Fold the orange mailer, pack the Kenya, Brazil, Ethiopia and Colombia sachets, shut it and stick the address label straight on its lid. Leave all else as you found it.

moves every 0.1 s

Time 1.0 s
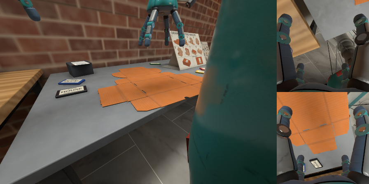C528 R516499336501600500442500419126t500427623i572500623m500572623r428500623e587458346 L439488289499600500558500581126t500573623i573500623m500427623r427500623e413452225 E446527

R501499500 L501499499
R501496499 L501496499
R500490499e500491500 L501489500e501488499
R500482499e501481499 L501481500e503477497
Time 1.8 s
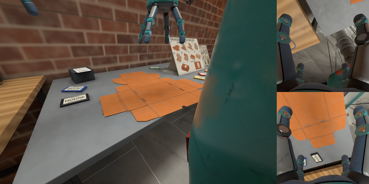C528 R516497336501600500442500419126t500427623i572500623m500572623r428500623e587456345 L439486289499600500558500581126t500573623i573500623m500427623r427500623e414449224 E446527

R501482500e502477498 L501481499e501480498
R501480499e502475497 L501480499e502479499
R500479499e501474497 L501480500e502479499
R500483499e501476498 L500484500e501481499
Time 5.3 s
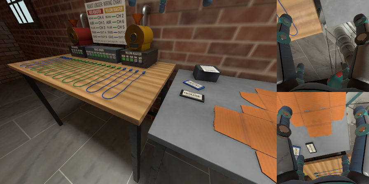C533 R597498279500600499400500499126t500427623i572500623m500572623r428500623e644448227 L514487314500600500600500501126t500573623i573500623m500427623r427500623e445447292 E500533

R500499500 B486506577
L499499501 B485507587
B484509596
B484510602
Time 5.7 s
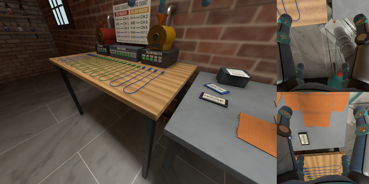C533 R597498280500600499400500499126t500427623i572500623m500572623r428500623e644447225 L514487314500600500600500501126t500573623i573500623m500427623r427500623e446447294 E500533

R499499500 B485512605
L500499500500499500500 B485513609
B485515608
B485517604
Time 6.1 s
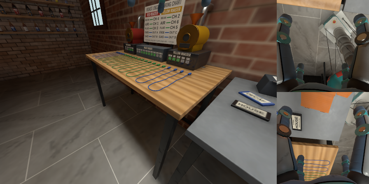C533 R597497280500600499400500499126t500427623i572500623m500572623r428500623e643445224 L514487314500600500600500502126t500573623i573500623m500427623r427500623e446447294 E500533

B486520598
B486522594
B487523589
B488525581
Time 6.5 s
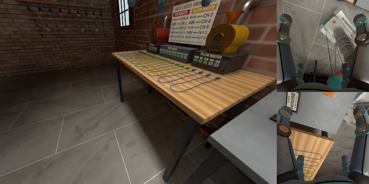C533 R597498280500600499400500499126t500427623i572500623m500572623r428500623e643445224 L514487314500600501600500502126t500573623i573500623m500427623r427500623e446447294 E500533

B489527570
B491529559
R501499499 B493530547
L500499500500501500500 B494532531
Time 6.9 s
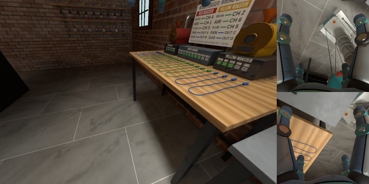C533 R597497279500600499400500499126t500427623i572500623m500572623r428500623e644447225 L514487314500600501600500502126t500573623i573500623m500427623r427500623e446447294 E500533

B495533514
R501498497 L502498497 B492533506
B484534496
B474532503
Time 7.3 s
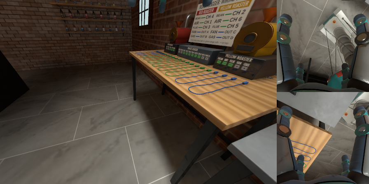C533 R597497279500600499400500499126t500427623i572500623m500572623r428500623e644449224 L514487314500600500600500501126t500573623i573500623m500427623r427500623e446447293 E500533

R500498496 B466530505
B458529501
B449528497
B443526495
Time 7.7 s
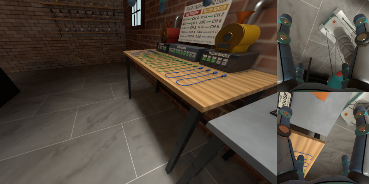C533 R597498279500600499400500499126t500427623i572500623m500572623r428500623e644450224 L514487313499600500600501501126t500573623i573500623m500427623r427500623e446446293 E500533

B437524492
B433522489
R501499499 L501499499 B430519487
R501499499500501500500 B428517485
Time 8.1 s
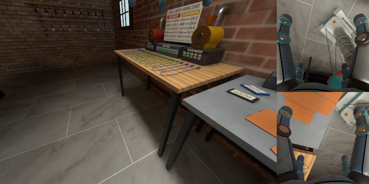C533 R597498279500600499400500499126t500427623i572500623m500572623r428500623e645450225 L514487314500600500600500501126t500573623i573500623m500427623r427500623e446447294 E500533

B427515485
B429512486
B432510487
R500499501 L500499501 B435508487
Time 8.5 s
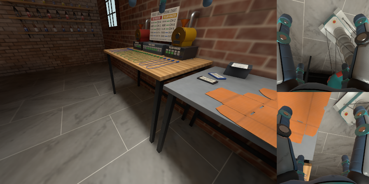C533 R597498279500600499400500499126t500427623i572500623m500572623r428500623e645451225 L514487314500600501600500501126t500573623i573500623m500427623r427500623e446447294 E500533

B440506490
B446505493
B454503495
B462502499
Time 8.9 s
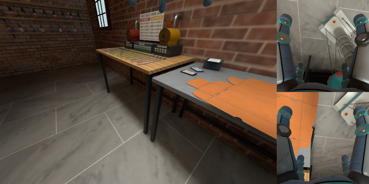C533 R597497279500600499400500499126t500427623i572500623m500572623r428500623e645451226 L514487314499600501600501501126t500573623i573500623m500427623r427500623e446447295 E500533

B470502500
B481501503
B490501506
B498501503
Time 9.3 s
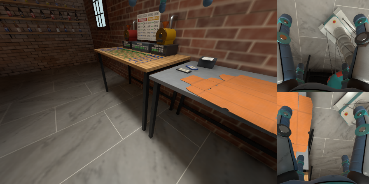C533 R597497279500600499400500499126t500427623i572500623m500572623r428500623e645451226 L514487314499600501600500501126t500573623i573500623m500427623r427500623e446447294 E500533

B504501493
R500499500 B508501479
B512500463
R501499498 L501499498 B517499450
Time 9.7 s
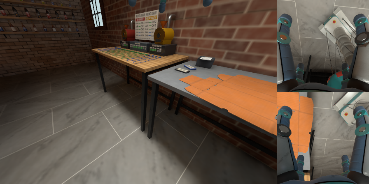C533 R597497279500600499400500499126t500427623i572500623m500572623r428500623e645450225 L514487314500600501600500501126t500573623i573500623m500427623r427500623e446447294 E500533

B521498442
L501500502 B524497434
R500498499 B527495427
L501498498 B529493426
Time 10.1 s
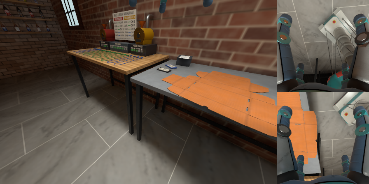C533 R597497279500600499400500499126t500427623i572500623m500572623r428500623e645452225 L514487314500600501600500501126t500573623i573500623m500427623r427500623e447447294 E500533

B531490431
B533488435
B533486441
L499499500 B533484442
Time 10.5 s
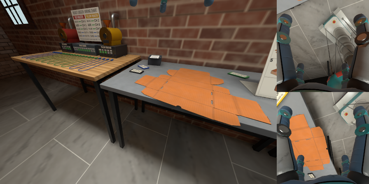C533 R597497279500600499400500499126t500427623i572500623m500572623r428500623e645453225 L515487313500600501600500501126t500573623i573500623m500427623r427500623e447447294 E500533

B532482443
B532480444
B530478447
B527476453
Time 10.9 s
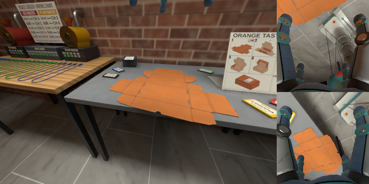C533 R597497279500600499400500499126t500427623i572500623m500572623r428500623e645452223 L515487313500600500600500501126t500573623i573500623m500427623r427500623e449447297 E500533

B524474460
B521472466
B518471473
R500499500 B514469481
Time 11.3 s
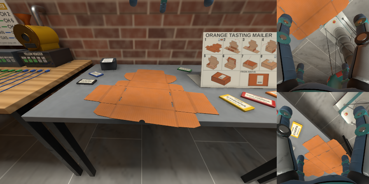C533 R597497279500600499400500499126t500427623i572500623m500572623r428500623e645453225 L515487313499600500600501501126t500573623i573500623m500427623r427500623e447447294 E500533

R500499500 B510468490
B506467500
B502465511
L499498498
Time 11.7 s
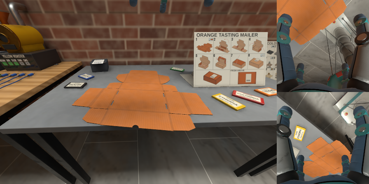C533 R597497279500600499400500499126t500427623i572500623m500572623r428500623e645452225 L515487313499600500600501501126t500573623i573500623m500427623r427500623e446447294 E500533

hold
hold
hold
hold
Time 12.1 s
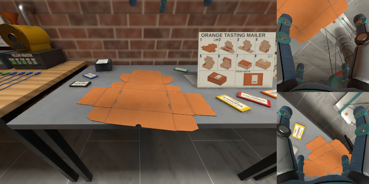C533 R597497279500600499400500499126t500427623i572500623m500572623r428500623e645452225 L514487313500600500600500501126t500573623i573500623m500427623r427500623e446447294 E500533

hold
hold
hold
hold
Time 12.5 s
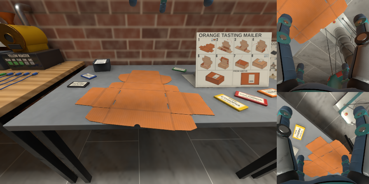C533 R597497279500600499400500499126t500427623i572500623m500572623r428500623e645452225 L514487313500600501600500501126t500573623i573500623m500427623r427500623e446447294 E500533

hold
B500500500
hold
hold
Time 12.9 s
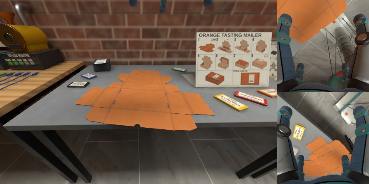C533 R597497279500600499400500499126t500427623i572500623m500572623r428500623e645452225 L515487313500600500600500501126t500573623i573500623m500427623r427500623e446447294 E500533

hold
hold
B504500500
B514500500
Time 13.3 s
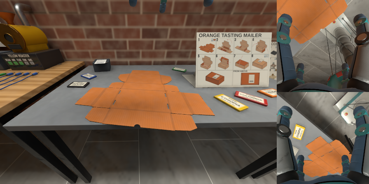C533 R597497279500600499400500499126t500427623i572500623m500572623r428500623e645452226 L514487313500600501600500501126t500573623i573500623m500427623r427500623e446447294 E500533

B523500501
B525500504
B517501505
hold
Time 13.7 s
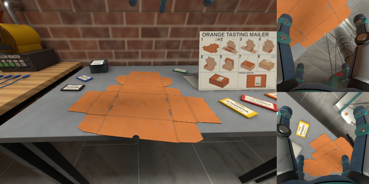C533 R597498279500600499400500499126t500427623i572500623m500572623r428500623e645451224 L514487314500600500600500501126t500573623i573500623m500427623r427500623e446446292 E500533

hold
hold
hold
hold
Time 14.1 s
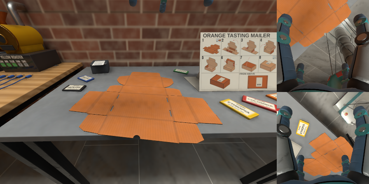C533 R597497279500600499400500499126t500427623i572500623m500572623r428500623e645452225 L514487314500600500600500501126t500573623i573500623m500427623r427500623e446446294 E500533

hold
B500500500
hold
L502500499499499498500
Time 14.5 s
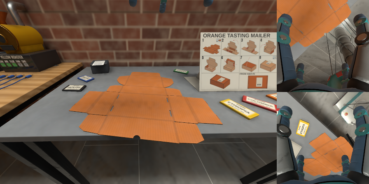C533 R597497279500600499400500499126t500427623i572500623m500572623r428500623e645452225 L514487314500600500600500501126t500573623i573500623m500427623r427500623e446447294 E500533

L506501496496498495500
L510502492494496492500
L514503490491494489500e494508503
L517503489488492486500e490509503
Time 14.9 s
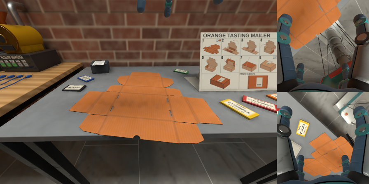C533 R597497279500600499400500499126t500427623i572500623m500572623r428500623e645452225 L519489311512599492599489507126t500573623i573500623m500427623r427500623e445450295 E500533

L519500487486489483500e490513505
L522496485482487481500e487517505
L524491486478485479500e487518505
L525485488475482478500e486521505
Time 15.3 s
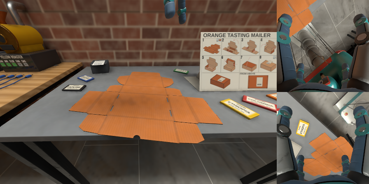C533 R597497279500600499400500499126t500427623i572500623m500572623r428500623e645452225 L530487304542586472589467532126t500573623i573500623m500427623r427500623e440456297 E500533

L524479491471480478500e487526505
L522472496466478477500e485529504
L517466505463476477500e483528503
L511462515459475478500e480527501
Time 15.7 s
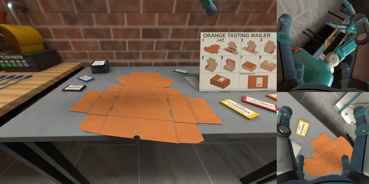C533 R597497279500600499400500499126t500427623i572500623m500572623r428500623e645452225 L540475303578547459558468575126t500573623i573500623m500427623r427500623e433467299 E500533

L504459525455475478500e482530500
L495461537452475478500e481533498
L485466548449476479500e481534496
L475475558447477480500e481533494
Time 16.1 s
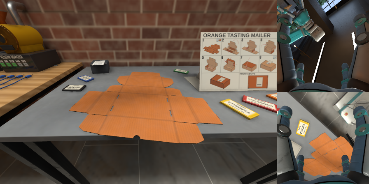C533 R597497279500600499400500499126t500427623i572500623m500572623r428500623e645452225 L539458319598493481521520596126t500573623i573500623m500427623r427500623e425480298 E500533

L465487566444477479500e480534492
L457501568444478479500
L451516568444479479500
L446529564445480479500
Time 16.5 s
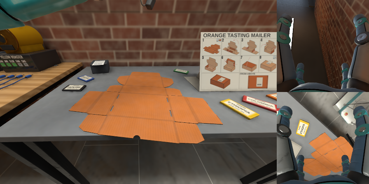C533 R597497279500600499400500499126t500427623i572500623m500572623r428500623e645452225 L520457351588467534511584552126t500573623i573500623m500427623r427500623e416494293 E500533

L440539557446481478500
L437546549447482477500
L437552537449483477500
L440556525452484478500
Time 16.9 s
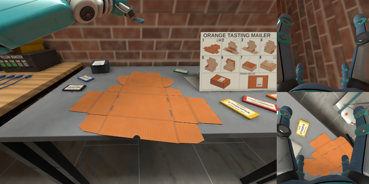C533 R597497279500600499400500499126t500427623i572500623m500572623r428500623e645452225 L496475372566483573535593491126t500573623i573500623m500427623r427500623e407506286 E500533

L446557514456485479500
L452557504459486481500
L458555495462487483500
L464550488465489486500
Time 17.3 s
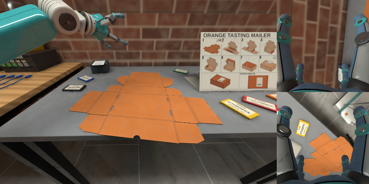C533 R597497279500600499400500499126t500427623i572500623m500572623r428500623e645452225 L472502377547519586567555451126t500573623i573500623m500427623r427500623e401515278 E500533

L470544484469490488500
L475537483474491490500
L480531483478493491500
L484525483481494493500
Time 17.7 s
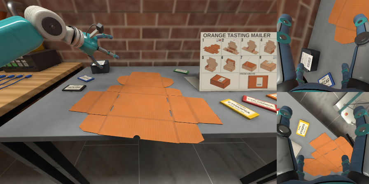C533 R597497279500600499400500499126t500427623i572500623m500572623r428500623e645452225 L458523368541550576583514446126t500573623i573500623m500427623r427500623e396519272 E500533

L488518486486495495500
L492512489490497497500
L496506494494498498500
hold
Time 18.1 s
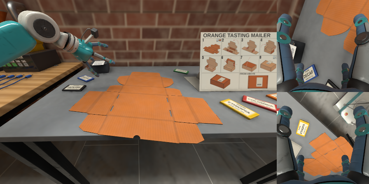C533 R597497279500600499400500499126t500427623i572500623m500572623r428500623e645452225 L454530364540560569586500449126t500573623i573500623m500427623r427500623e395521270 E500533

L500499499
hold
hold
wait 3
L500497499
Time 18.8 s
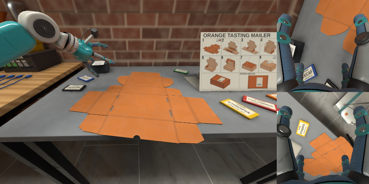C533 R597497279500600499400500499126t500427623i572500623m500572623r428500623e645452225 L454530363540560569586500450126t500573623i573500623m500427623r427500623e395521269 E500533

hold
hold
hold
hold
R497500500500500502500
